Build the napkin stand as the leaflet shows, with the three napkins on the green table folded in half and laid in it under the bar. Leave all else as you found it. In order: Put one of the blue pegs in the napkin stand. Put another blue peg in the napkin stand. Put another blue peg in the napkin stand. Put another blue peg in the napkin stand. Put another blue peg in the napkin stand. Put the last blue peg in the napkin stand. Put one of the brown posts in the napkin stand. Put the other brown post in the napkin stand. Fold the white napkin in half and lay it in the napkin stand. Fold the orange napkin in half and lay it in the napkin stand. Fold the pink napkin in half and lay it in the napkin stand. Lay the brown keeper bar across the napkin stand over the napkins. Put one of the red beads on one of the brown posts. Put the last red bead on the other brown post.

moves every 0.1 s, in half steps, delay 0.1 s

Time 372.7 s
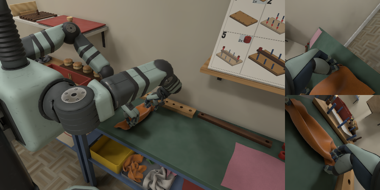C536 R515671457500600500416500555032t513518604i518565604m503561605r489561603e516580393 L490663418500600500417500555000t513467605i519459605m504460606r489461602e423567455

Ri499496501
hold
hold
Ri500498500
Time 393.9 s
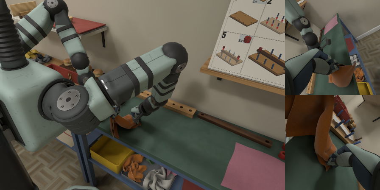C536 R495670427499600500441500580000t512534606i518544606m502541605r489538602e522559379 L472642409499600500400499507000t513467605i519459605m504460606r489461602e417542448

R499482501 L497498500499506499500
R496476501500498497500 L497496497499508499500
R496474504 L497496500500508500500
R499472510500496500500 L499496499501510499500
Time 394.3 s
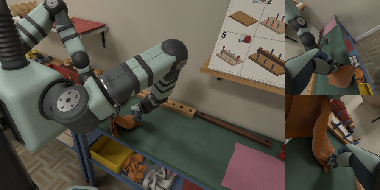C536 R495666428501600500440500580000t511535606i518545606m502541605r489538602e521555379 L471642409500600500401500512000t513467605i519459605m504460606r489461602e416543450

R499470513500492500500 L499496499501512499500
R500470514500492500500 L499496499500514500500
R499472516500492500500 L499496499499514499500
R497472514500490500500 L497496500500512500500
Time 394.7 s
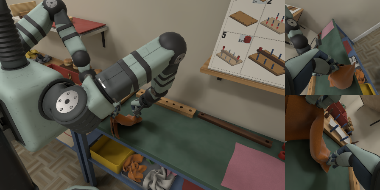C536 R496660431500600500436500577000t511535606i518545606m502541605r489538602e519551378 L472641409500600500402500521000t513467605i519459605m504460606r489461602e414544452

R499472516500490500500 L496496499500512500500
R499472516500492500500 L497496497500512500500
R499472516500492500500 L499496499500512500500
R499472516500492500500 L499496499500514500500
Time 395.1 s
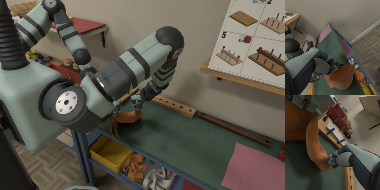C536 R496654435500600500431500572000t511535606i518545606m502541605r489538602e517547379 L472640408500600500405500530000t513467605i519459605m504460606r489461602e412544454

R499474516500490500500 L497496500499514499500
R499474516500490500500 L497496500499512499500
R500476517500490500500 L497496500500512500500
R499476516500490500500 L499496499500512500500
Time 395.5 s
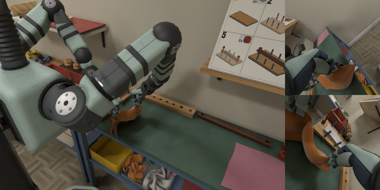C536 R496648438500600500426500567000t511535606i518545606m502541605r489538602e515545379 L472640409500600500408500540000t513467605i519459605m504460606r489461602e411544455

R499476516500490500500 L500496497500512500500
R499478516500490500500 L499496499500512500500
R500480514500490500500 L497496500500512500500
R500482514500492500500 L497496500500510500500
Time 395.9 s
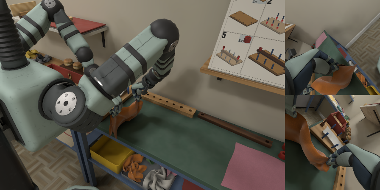C536 R497644442500600500421500561000t511535606i518545606m502541605r489538602e514544381 L472639408500600500412500548000t513467605i519459605m504460606r489461602e410545456

R499484513501492499500 L499496499501508499500
R499486510501494499500 L499496499501508499500
R497488506500496500500 L499498499500506500500
R499492504500496500500 L499498499500504500500
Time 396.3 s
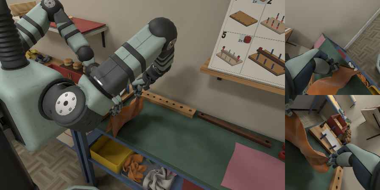C536 R497641445500600500418500557000t511535606i518545606m502541605r489538602e513543382 L472639408500600500416500554000t513467605i519459605m504460606r489461602e410545456

R499494504
L497498500500502500500
hold
hold
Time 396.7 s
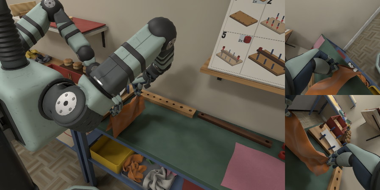C536 R497640446500600500417500555000t511535606i518545606m502541605r489538602e512543382 L472639408500600500417500555000t513467605i519459605m504460606r489461602e410545456

hold
hold
hold
hold
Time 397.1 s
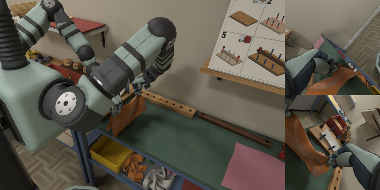C536 R497640445500600500417500555000t511535606i518545606m502541605r489538602e512543382 L472639408500600500417500555000t513467605i519459605m504460606r489461602e410545456

hold
hold
hold
hold
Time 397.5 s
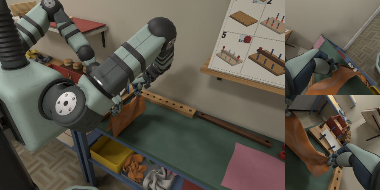C536 R497640445500600500417500555000t511535606i518545606m502541605r489538602e512543382 L472639408500600500417500555000t513467605i519459605m504460606r489461602e410545456

hold
hold
hold
hold
hold
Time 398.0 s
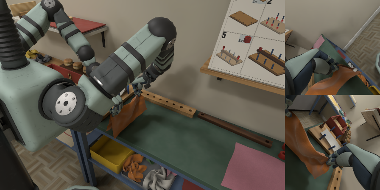C536 R497640445500600500417500555000t511535606i518545606m502541605r489538602e512543382 L472639408500600500417500555000t513467605i519459605m504460606r489461602e410545456

hold
hold
hold
hold
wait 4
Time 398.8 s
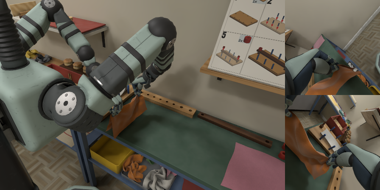C536 R497640445500600500417500555000t512535605i518545606m502541605r489538602e513543382 L472639408500600500417500555000t513467605i519459605m504460606r489461602e410545456

hold
hold
hold
hold
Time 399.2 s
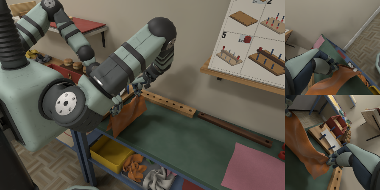C536 R497640445500600500417500555000t512535606i518545606m502541605r489538602e513543382 L472639408500600500417500555000t513467605i519459605m504460606r489461602e410545456

hold
hold
hold
hold
R499494501 L497496500
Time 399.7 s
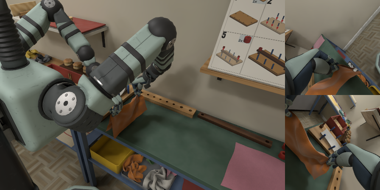C536 R497640445500600500417500555000t512535606i518545606m502541605r489538602e513543382 L472639408500600500417500555000t513467605i519459605m504460606r489461602e410545456

R499490504 L496492501
R497488509 L496486501
R497484509 L494482503
R497480511 L494480506
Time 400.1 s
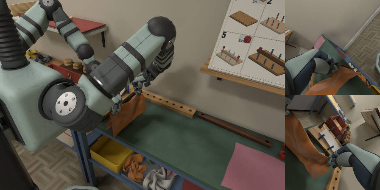C536 R497637447500600500417500555000t512535606i518545606m502541605r489538602e512543382 L472636409500600500417500555000t513467605i519459605m504460606r489461602e408543456

R497478517 L494476509
R496476521 L492474514
R496474524 L490474519
R493474527 L489474523
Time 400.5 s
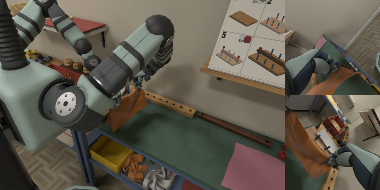C536 R497632452500600500417500555000t512535605i518545606m502541605r489538602e511542383 L471631412500600500417500555000t513467605i519459605m504460606r489461602e403539457

R492474528 L489476523
R492476528 L490478524e470498513
R495478528 L492478526
R493478530 L490480527
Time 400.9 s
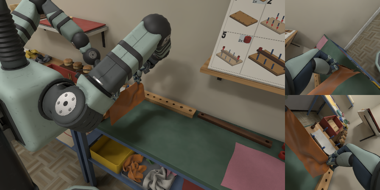C536 R496627458500600500417500555000t512535605i518545606m502541605r489538602e509542386 L469626418500600500417500555000t513467605i519459605m504460606r489461602e397538459

R493478530 L490480527
R492478528 L490478524
R492478528 L490480524
R493478530 L490480527
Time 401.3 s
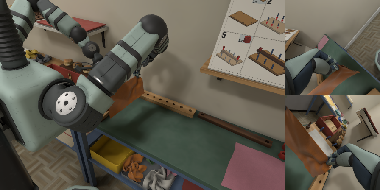C536 R495623465500600500417500555000t512535605i518545606m502541605r489538602e507544389 L467621424500600500417500555000t513467605i519459605m504460606r489461602e391536460

R493478530 L490480527
R493478530 L492480526
R493478530 L490480524
R493480527 L492480523
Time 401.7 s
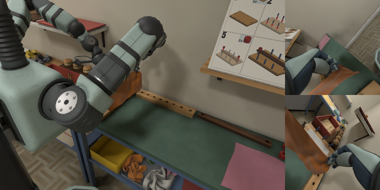C536 R493618472500600500417500555000t512535605i518545606m502541605r489538602e504546393 L466617431500600500416500555000t513467605i519459605m504460606r489461602e385535460

R495480526 L490482521
R495482523 L490484519
R495484520 L493486516
R496486516 L493488513
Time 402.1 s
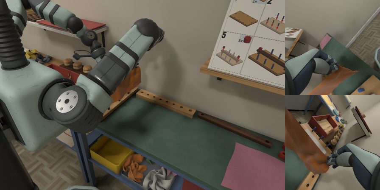C536 R492615478500600500417500555000t512535605i518545606m502541605r489538602e502548396 L464613436500600500417500555000t513467605i519459605m504460606r489461602e382534460

R497490511 L494490509
R499492510 L496494504
R500492506 L497496503
R500496503 L497498500
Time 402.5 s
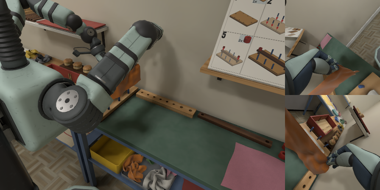C536 R492613480500600500417500555000t512535605i518545606m502541605r489538602e501550398 L464612438500600500417500555000t513467605i519459605m504460606r489461602e380534460

hold
hold
hold
hold
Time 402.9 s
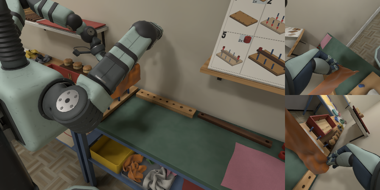C536 R491613481500600500417500555000t512535605i518545606m502541605r489538602e501550398 L464612438500600500417500555000t513467605i519459605m504460606r489461602e380534460

hold
hold
R500498497 L500500497
L500500500
L500500500
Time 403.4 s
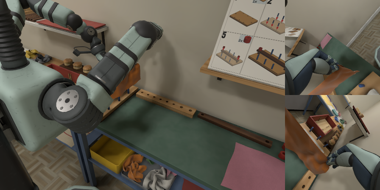C536 R491613481500600500417500555000t512535605i518545606m502541605r489538602e501550398 L464612439500600500417500555000t513467605i519459605m504460606r489461602e380534460

L500500500
R499498496
hold
hold
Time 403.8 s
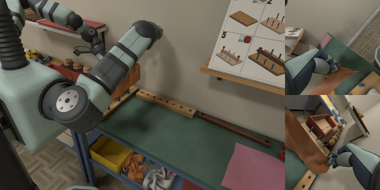C536 R491613480500600500417500555000t512536605i518545606m502541605r489538602e501550398 L464612439500600500417500555000t513467605i519459605m504460606r489461602e380534460

R500500497
hold
B500506500
B501518500
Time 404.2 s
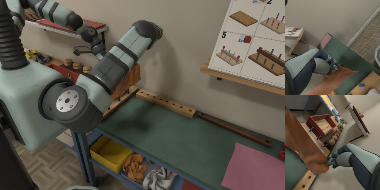C536 R491613481500600500417500555000t512536605i518545606m502541605r489538602e500550399 L464612439499600500417499555000t513467605i519459605m504460606r489461602e380534461

B503532501
B503543502
B503551502
B504556501
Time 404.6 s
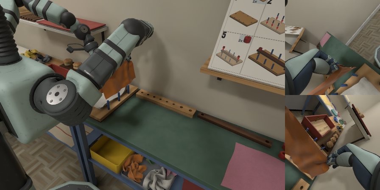C536 R476613492500600500416500555000t512536605i518545606m502541605r489538602e486550410 L449612451500600500416500555000t513467605i519459605m504460606r489461602e365534472

B504556501
B504552501
B503545502
B503535501
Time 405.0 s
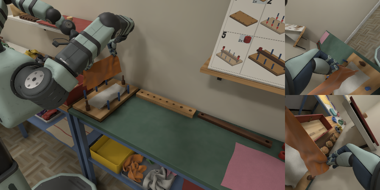C536 R457613507500600500416500555000t512536605i518545606m502541605r489538602e468550424 L430612465500600500416500554000t513467605i519459605m504460606r489461602e346534486

B502522501
B501509500
hold
hold
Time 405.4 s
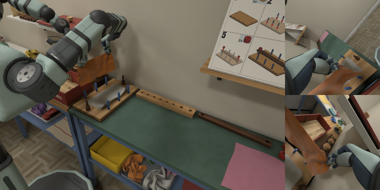C536 R453613510500600500416500555000t512536605i518545606m502541605r489538602e463550428 L426612469500600500416500554000t513467605i519459605m504460606r489461602e342534489

hold
hold
hold
hold
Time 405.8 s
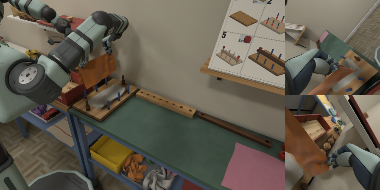C536 R453613510500600500416500555000t512536605i518545606m502541605r489538602e463550428 L426612469500600500416500554000t513467605i519459605m504460606r489461602e342534489

hold
hold
hold
hold
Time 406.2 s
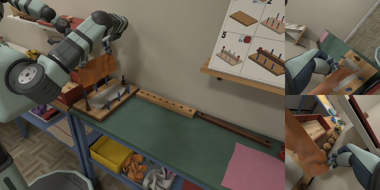C536 R453613510500600500416500555000t512536605i518545606m502541605r489538602e463550428 L426612468500600500416500554000t513467605i519459605m504460606r489461602e342534489

hold
hold
hold
hold
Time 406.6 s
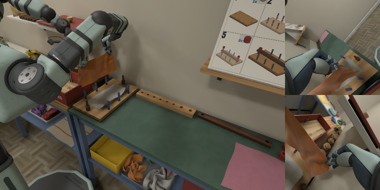C536 R453613510500600500416500555000t512536605i518545606m502541605r489538602e463550428 L426612468500600500416500554000t513467605i519459605m504460606r489461602e342534489

hold
hold
hold
hold
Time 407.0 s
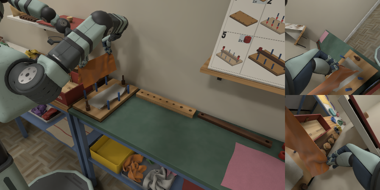C536 R453613510500600500416500555000t512536605i518545606m502541605r489538602e463550428 L426612468500600500416500554000t513467605i519459605m504460606r489461602e342534489

hold
hold
hold
hold
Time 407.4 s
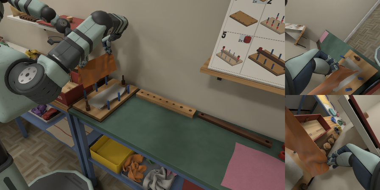C536 R453613510500600500416500555000t512536605i518545606m502541605r489538602e463550428 L426612468500600500416500554000t513467605i519459605m504460606r489461602e342534489

hold
hold
hold
hold
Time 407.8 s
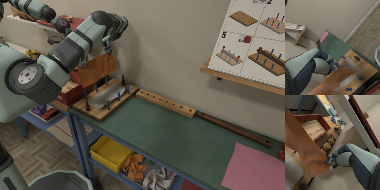C536 R453613510500600500416500555000t512536605i518545606m502541605r489538602e463550428 L426612468500600500416500554000t513467605i519459605m504460606r489461602e342534489

hold
hold
hold
hold
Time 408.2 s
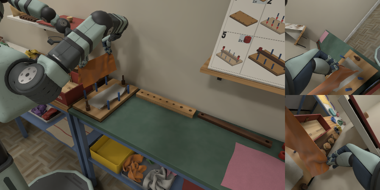C536 R453613510500600500416500555000t512536605i518545606m502541605r489538602e463550428 L426612468500600500416500554000t513467605i519459605m504460606r489461602e342534489

hold
hold
hold
hold
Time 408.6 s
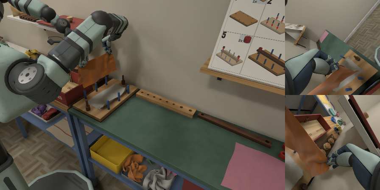C536 R453613510500600500416500555000t512536605i518545606m502541605r489538602e463550428 L426612468500600500416500554000t513467605i519459605m504460606r489461602e342534489

hold
hold
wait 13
R499502496 L500502497
R500506494 L501506496
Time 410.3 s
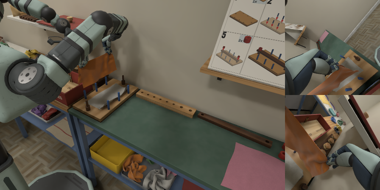C536 R453613510500600500416500555000t512536605i518545606m502541605r489538602e463550428 L426612468500600500416500554000t513467605i519459605m504460606r489461602e342534489

R503508494 L501510496
R503512494 L503512494
R501516493 L504516493
R503520492 L504518493500502500500
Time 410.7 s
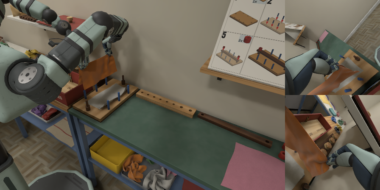C536 R453616509500600500416500555000t512536605i518545606m502541605r489538602e464551428 L427615468500600500416500554000t513467605i519459605m504460606r489461602e344535490

R501522493500502500500 L501520493
R500522494 L501522493
R500520494 L500522494
R499520496 L500522497
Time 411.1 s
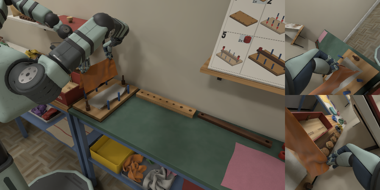C536 R454621508500600500417500555000t512536605i518545606m502541605r489538602e465552428 L427620467499600500417500555000t513467605i519459605m504460606r489461602e347537491

R497522497 L499522499
R497522497 L499520499
R499520499 L497520497
R499518499 L497518497
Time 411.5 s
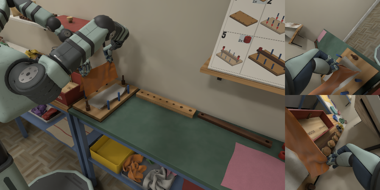C536 R454626508500600500417500555000t512536605i518545606m502541605r489538602e465554429 L427625467499600500417500555000t513467605i519459605m504460606r489461602e349539492

R497516497 L497516497
R497512497 L497512497
R499508499 L499508499
R500504497 L499506499
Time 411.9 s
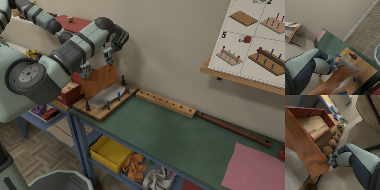C536 R454629508500600500417500555000t512536605i518545606m502541605r489538602e465556430 L427628467500600500417500555000t513467605i519459605m504460606r489461602e350541493

R500502497
hold
R497498497
hold
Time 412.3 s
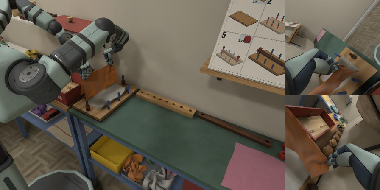C536 R454630508500600500417500555000t512536605i518545606m502541605r489538602e465556430 L427628467500600500417500555000t513467605i519459605m504460606r489461602e350541493

hold
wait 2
R501498496 L501498496
R503498494 L503498494
R507498493 L507498493
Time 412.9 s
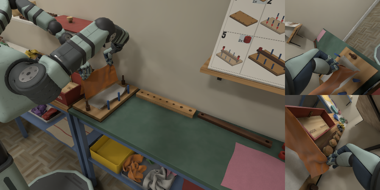C536 R454630508500600500417500555000t512536605i518545606m502541605r489538602e465556429 L428628467500600500417500555000t513467605i519459605m504460606r489461602e350541493

R508498491 L508496491
R511498489 L511494489
R513498487 L513494487
R516498487 L517494486
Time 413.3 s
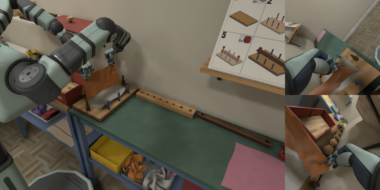C536 R457630506500600500417500555000t512536605i518545606m502541605r489538602e467555428 L430627465500600500417500555000t513467605i519459605m504460606r489461602e353541492

R517498486 L518496484
R521498484 L523496483
R524500482 L525496480
R523500480 L525496480
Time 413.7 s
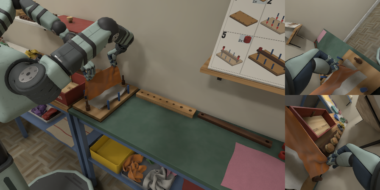C536 R461630503500600500417500555000t512536605i518545606m502541605r489538602e469555426 L436627461499600500417499555000t513467605i519459605m504460606r489461602e358541490

R524500482 L525498480
R523500483 L524500479
R521502482 L524498482
R521500482 L523498483
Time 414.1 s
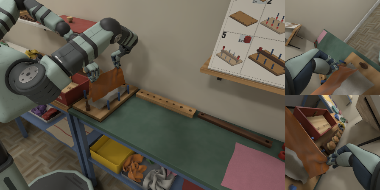C536 R467630500500600500417500555000t512536605i518545606m502541605r489538602e472555423 L442627457499600500417499555000t513467605i519459605m504460606r489461602e364541487

R520500483 L523498483e523512497
R517500486 L520498483
R516500487 L517500486
R514500489 L514500489
